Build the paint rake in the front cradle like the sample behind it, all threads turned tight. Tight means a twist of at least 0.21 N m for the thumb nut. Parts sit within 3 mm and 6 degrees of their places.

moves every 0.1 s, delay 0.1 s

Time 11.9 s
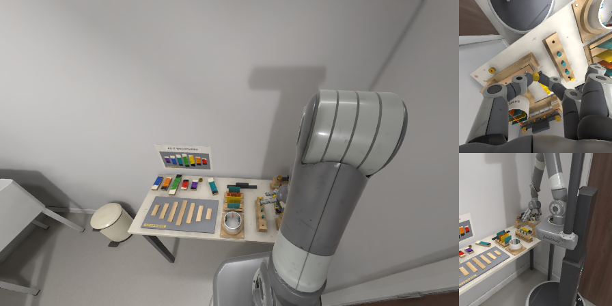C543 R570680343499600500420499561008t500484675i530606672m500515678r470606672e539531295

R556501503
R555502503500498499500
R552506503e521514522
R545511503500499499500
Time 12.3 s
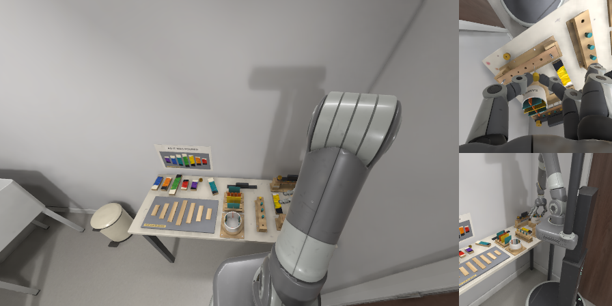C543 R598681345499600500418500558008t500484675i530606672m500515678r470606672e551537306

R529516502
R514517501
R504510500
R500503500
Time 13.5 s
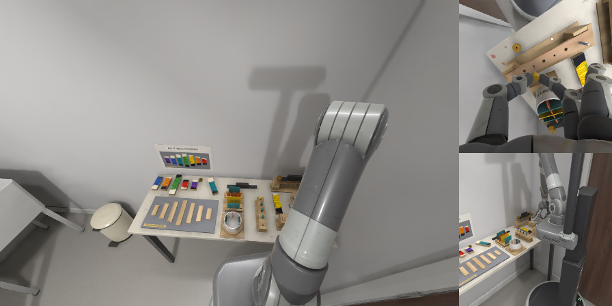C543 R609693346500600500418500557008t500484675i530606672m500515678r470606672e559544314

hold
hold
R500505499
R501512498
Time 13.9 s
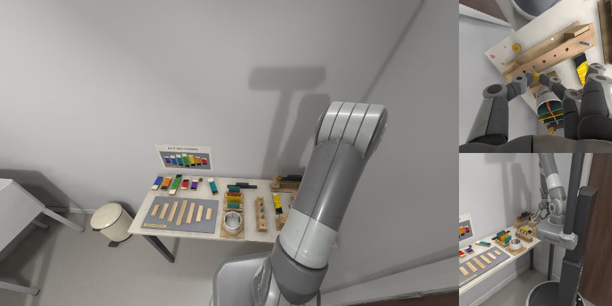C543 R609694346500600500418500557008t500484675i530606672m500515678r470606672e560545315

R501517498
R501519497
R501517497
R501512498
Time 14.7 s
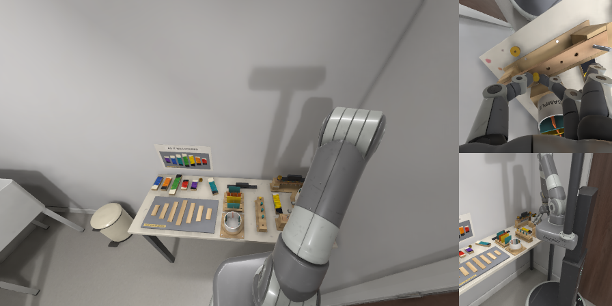C543 R609703344500600500418500557008t500484675i530606672m500515678r470606672e565549319

R500500500t500501500i500501500m500499500r500501500
Rt500498500m500501500
Rt500497500i500501499m500503500r500501499
Rt500496500m500504500
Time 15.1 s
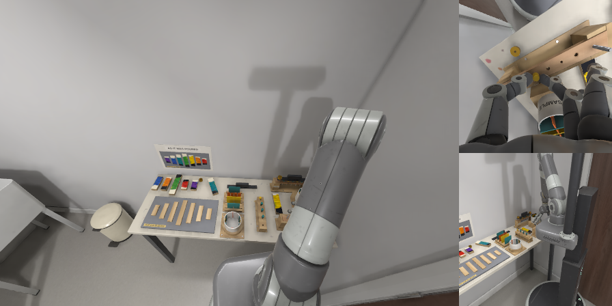C543 R609703344500600500418500557011t500482676i530606672m500517678r470606672e565549319

Rt500493500i500505497m500506500r500505497
Ri500512492r500512492
Ri500512491r500512491
Ri500511491r500511491
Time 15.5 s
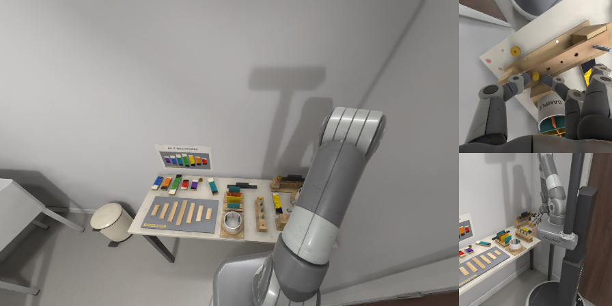C543 R609703344500600500418500557024t500476676i530614666m500523678r470614666e565549319

Ri500509492r500509492
R500495500t500499500i500509492r500509492
R500486500i500508493r500508493
R492477501i500506495r500503497
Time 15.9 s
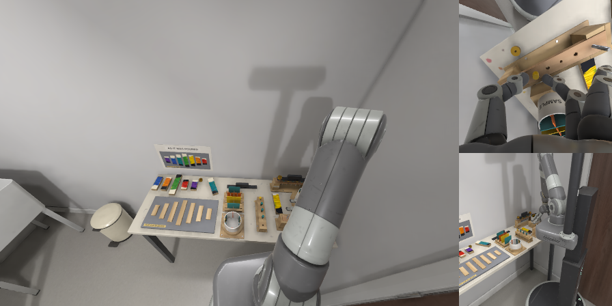C543 R609702344500600500418500557025t500475676i530619662m500523678r470619662e565549319

R478471502500499500500i500505496r500505496e473481485
R464475504r500505496e467481485
R453485505500499500500r500505496e468485487
R447494506500498501500e470489490
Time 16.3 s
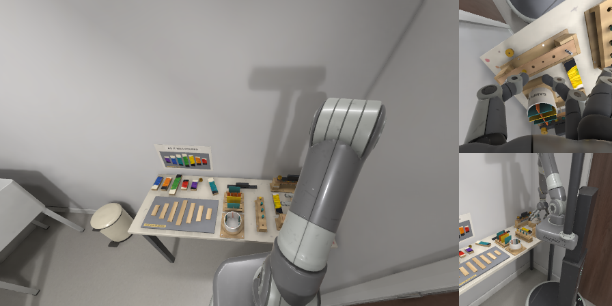C543 R598691346500600500417500556025t500475676i530623658m500523678r470623658e555541312

R445499506i500502498e473492493
R445500506499498500500r500501499
R445500506500498500500
R445503506500498501500
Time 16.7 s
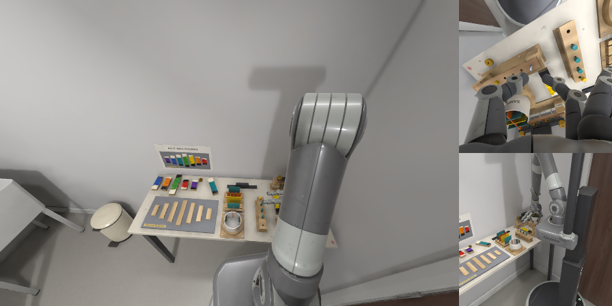C543 R573690348501600500416500554025t500475676i530623659m500523678r470623658e542537308

R446508506500498501500
R453519505500498501500
R464533504
R479537503500499501500
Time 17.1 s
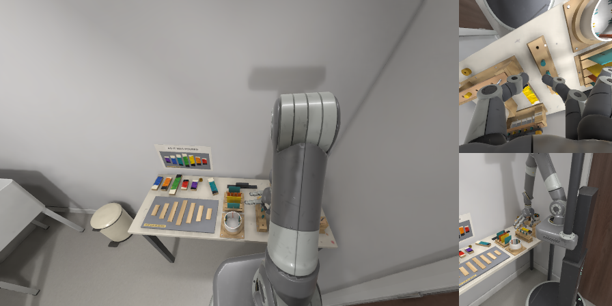C543 R550699350500600500414500552025t500475676i530623659m500523678r470623658e531540314

R492532502
R499524501
R501518500
R500511500
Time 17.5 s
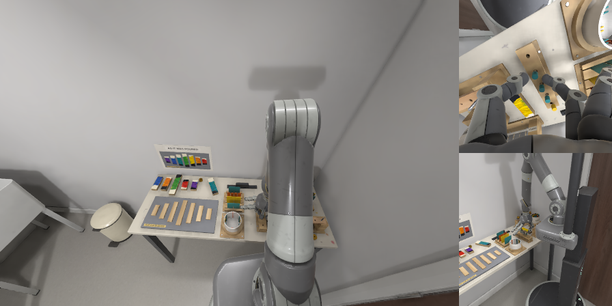C543 R547710350500600500414500551025t500475676i530623659m500523678r470623658e533546323

R500505500
hold
hold
hold
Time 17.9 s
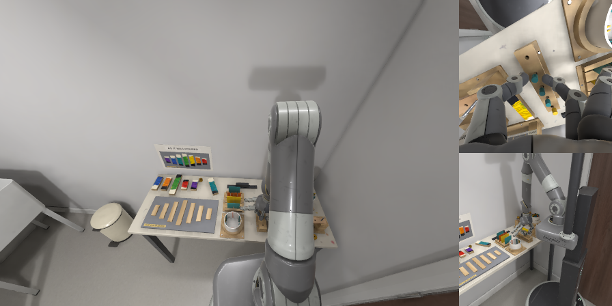C543 R547712350499600500414499551025t500475676i530623659m500523678r470623658e536548325

Rt500508500i500502498m500495500
Rt500510500
Rt500505500m500495500
Rt500505500m500495500
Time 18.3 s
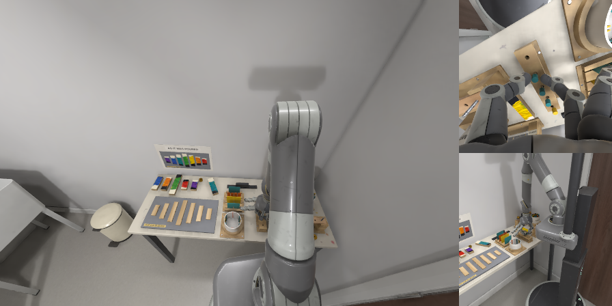C543 R547712350499600500414499551015t500481676i530622659m500519678r470623658e536548325

Rm500495500
Rt500503499m500496498r500501499
Rt500505498i500499500m500493497r500499501
Rt500507497i500495504m500489495r500494505
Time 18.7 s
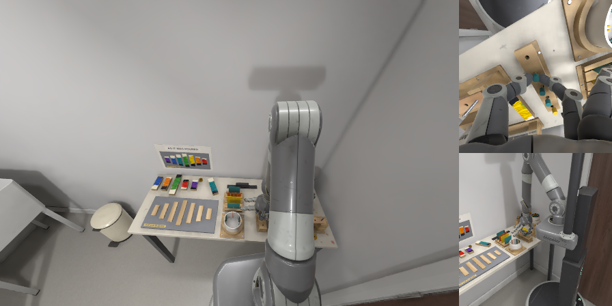C543 R547712350499600500414499551010t500483676i530622660m500517678r470623659e536548325

R500495500i500493506r500491507
R500488500t500507497i500494505m500489496r500491507
R500478499i500495503r500492506
R500467500i500496503r500492505
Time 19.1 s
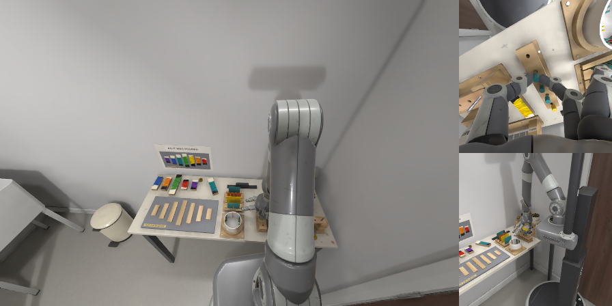C543 R547707350499600500414499551009t500484675i530611668m500516678r470613667e534544320

R502458500500504499500i500498501r500492505e481477462
R506452499500511499500r500493504e483476455
R516454498500520500500r500493504
R533464497499529500500i500497502r500494503
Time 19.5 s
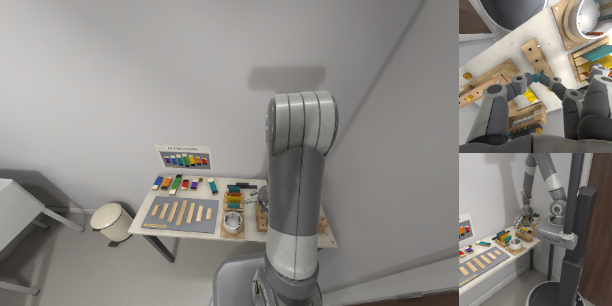C543 R551687350500600501424499565009t500484675i530608670m500516678r470604672e529534302

R546477496499535500500i500495503r500495503
R551489496499538500500r500495502
R552496495499540500500
R551499495499540499500i500498501
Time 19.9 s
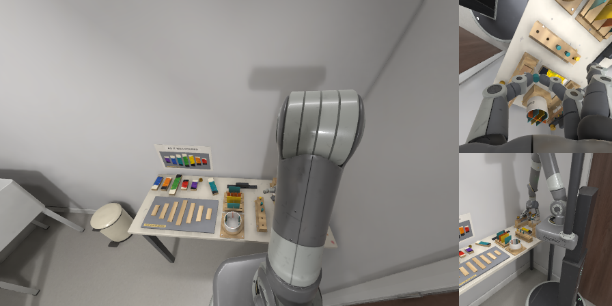C543 R569680348499600501464499593009t500484675i530604673m500516678r470598675e532533299

R550500495499540499500i500498501r500497501e504510523
R550500495500540499500e506512526
R551501495500539499500i500498501e510514527
R554501494500539500500e513517529
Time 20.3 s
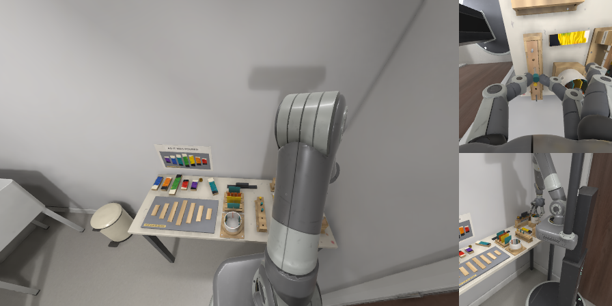C543 R595680346500600500533500595009t500484675i530602674m500516678r470595676e537539312

R553504494500535500500
R549509495500529499500i500498501
R537514496500522499500
R520517498501513499500
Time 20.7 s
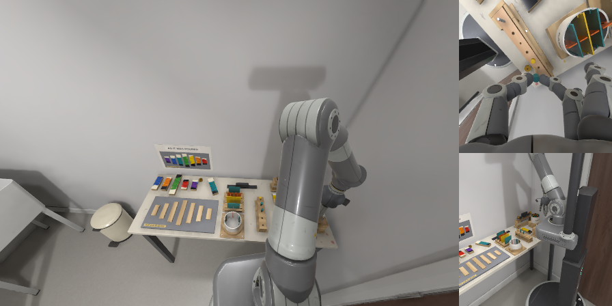C543 R614683344500600499569501572009t500484675i530600674m500516678r470595676e543546322

R507514499501505499500
R501506500500501499500
R500501500
hold
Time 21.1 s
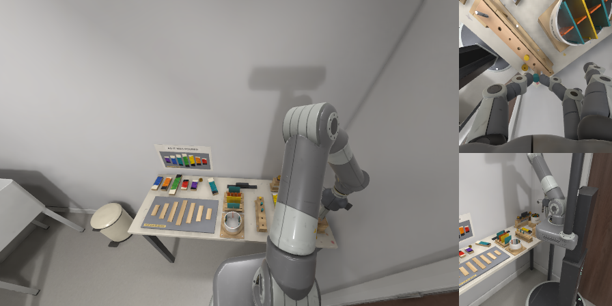C543 R618688344500600500575500566009t500484675i530599675m500516678r470594676e548551328

hold
R498505499
R498511499
R499513499
R499514499
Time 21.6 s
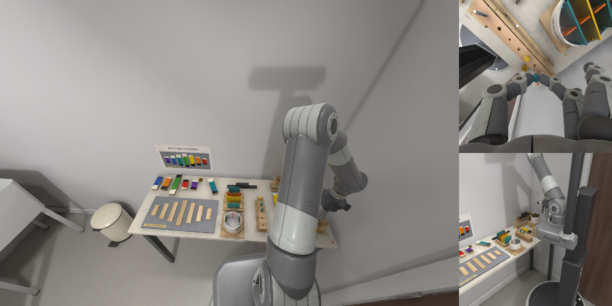C543 R617690344500600500575500566009t500484675i530599675m500516678r470594676e548552328

R499520500
R499524500
R498523500
R499517499
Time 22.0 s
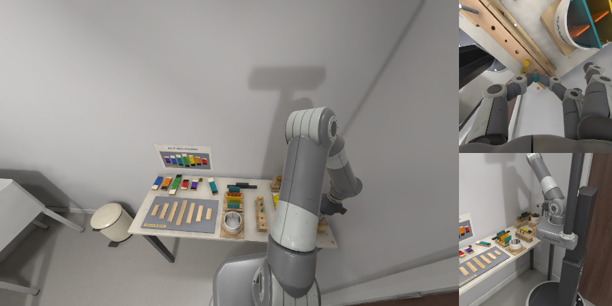C543 R617700343500600499575500566009t500484675i530599675m500516678r470594676e553557333

R499508499
R499502500
hold
hold
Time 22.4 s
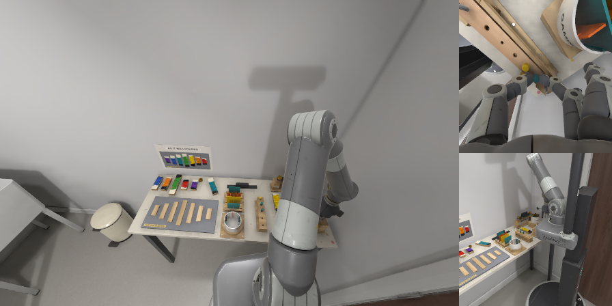C543 R616704343500600500575500566009t500484675i530599675m500516678r470594676e554558334

Rt500505498i500499500m500492497
Rt500502499m500497499
Rt500499500i500501500m500501500
Rt500498500i500501500m500502500
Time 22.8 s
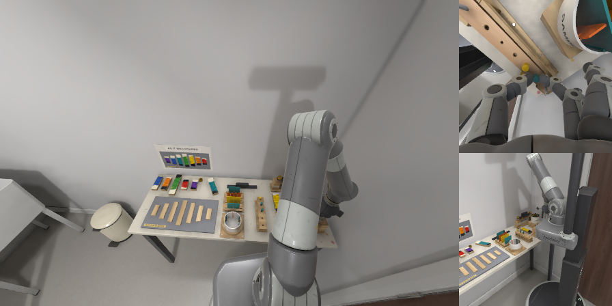C543 R616704343500600500575500566011t500483675i530600675m500518678r470594676e554558334

Rt500496500m500503500
Rt500495500m500504500
Rt500493500i500512493m500505500r500514493
Ri500518488r500520489
Ri500517488r500522486
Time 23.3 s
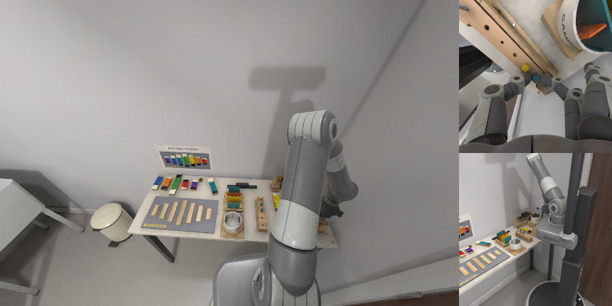C543 R616704343500600500575500566020t500478675i530602674m500521678r470597675e554558334

Ri500513489r500516489
R500498500i500509493r500511491
R500491500i500506495r500506495e494497498
R499482500r500502498e489491494
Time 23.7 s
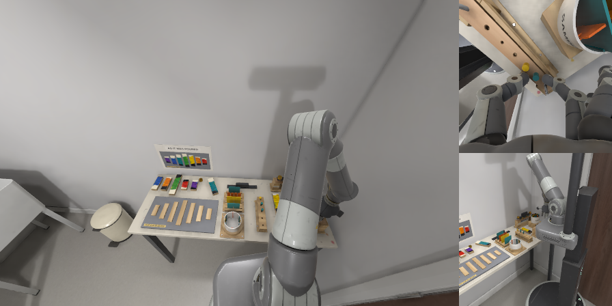C543 R616703343500600500575500566025t500475675i530621660m500523678r470622659e554558333

R495469501500502500500r500505496e482484488
R488461503500504500500i500503497e474479483
R474464507500506500500e467479482
R461473510500507501500r500501499e462482483
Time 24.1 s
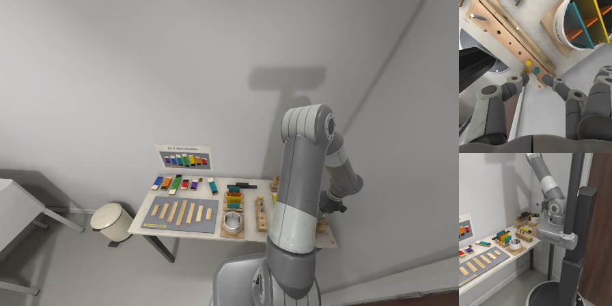C543 R614691344501600500577499564025t500475675i530621660m500523678r470624658e545551328

R453485513499508501500i500505496e461488486
R449494514499509500500e461493488
R448498514500509500500i500503497e462495489
R448500513500509501500
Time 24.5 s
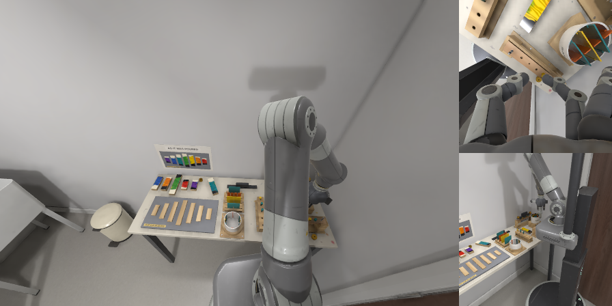C543 R594683349501600500584499554025t500475675i530624657m500523678r470625657e528545321

R449500513500509501500
R449501514500509501500
R449504514500509500500
R450509513499509500500
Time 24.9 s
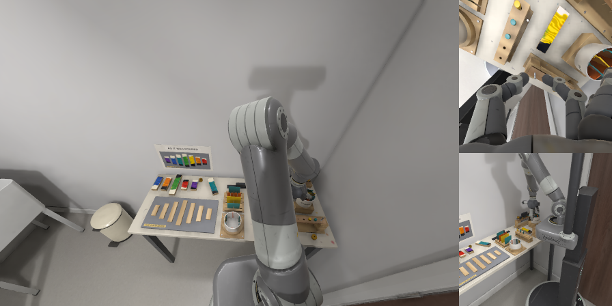C543 R568683356500600501592499540025t500475675i530625656m500523678r470625657e509545314

R456521511500509501500e470515505
R465533509500508501500
R477541506500506501500
R488544504501505501500
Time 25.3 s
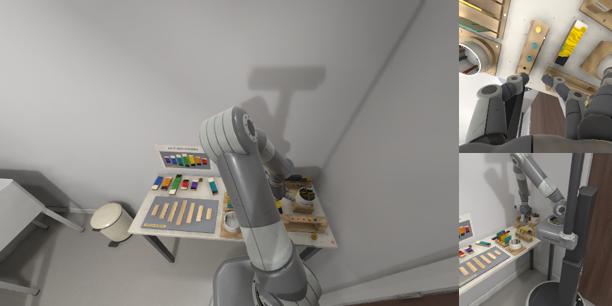C543 R552692359501600499596499528025t500475675i530625656m500523678r470625657e499551317

R496537501501504500500
R500527500
R500519500
R501514500501500501500
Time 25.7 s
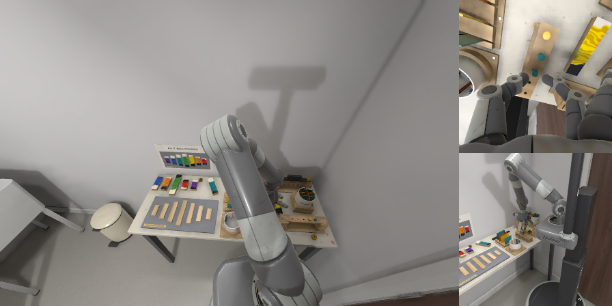C543 R548708360501600499597499523025t500475675i530625656m500523678r470625657e498560327

R501507500
hold
hold
hold
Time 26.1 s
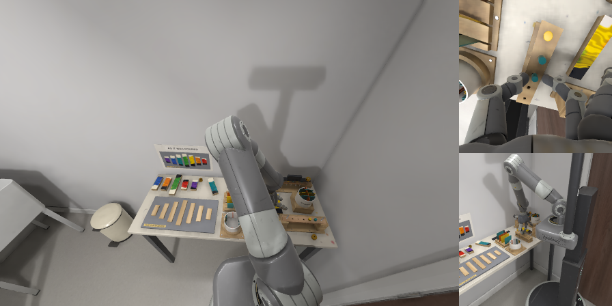C543 R548712360500600500597500523025t500475675i530625656m500523678r470625657e499562330

Rt500503500m500496500
Rt500507500m500493500
Rt500502500i500498502m500496499r500498501
Rt500501500i500500501m500498500r500500499
Rt500504500m500496500r500501499
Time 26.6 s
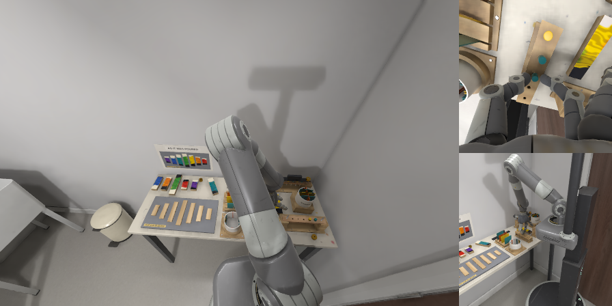C543 R548712360500600500597500523016t500479675i530625657m500519678r470624658e499562330

hold
Rm500496500
Rt500499500m500499500
Rt500502499i500500499m500495498r500498502
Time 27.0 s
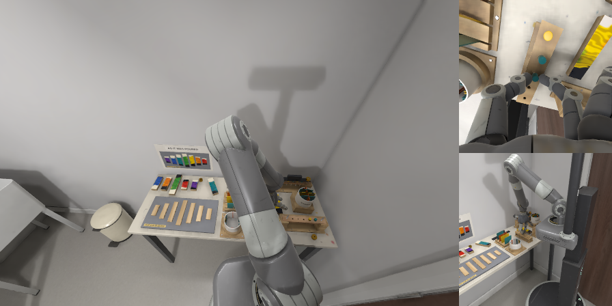C543 R548712360500600500597500523011t500481676i530624658m500516678r470625656e499562330

Rt500505498i500497503m500491496r500493506
R500499500t500507498i500493506m500489496r500493506
R500493500i500492506r500492506
R500485500t500507498i500491507r500492506
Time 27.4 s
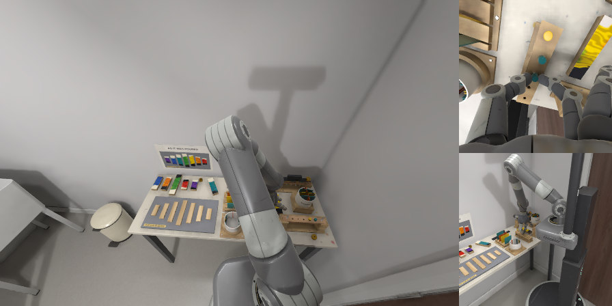C543 R548711360500600500597500523009t500482675i530618663m500514677r470619662e499561329

R500477499i500493505r500492506e493488484
R501470499500501500500i500493505m500490496r500492505e492484479
R504462499500505500500i500496503r500492505
R510458497499509500500i500497502r500492505
